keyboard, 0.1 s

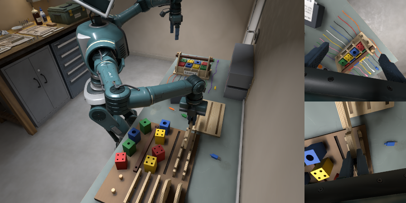R 161 622 582, 4 100 -1, 93 -4 -37, 9. L 126 436 1171, 0 100 0, -17 0 99, 110. Base. Camera 1599, -2 65 76, 100 3 0

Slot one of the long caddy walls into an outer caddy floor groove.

R> d18 f2 w14 l1 x9
